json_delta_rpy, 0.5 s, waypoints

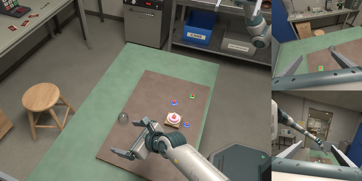R 429 -121 511, 13 99 -7, 99 -12 4, 128. L 719 351 183, 72 -26 -64, -28 -96 8, 128. Camera 517 749 947, 24 -62 -74, -94 -33 -2

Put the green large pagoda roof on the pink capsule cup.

{"right": {"position": {"x": 0.0, "y": 0.0, "z": -0.1}, "rotation": {"roll": 0.1, "pitch": 0.0, "yaw": 0.0}}, "left": {"position": {"x": -18.8, "y": -17.4, "z": -87.0}, "rotation": {"roll": 5.3, "pitch": 2.8, "yaw": -6.1}}}
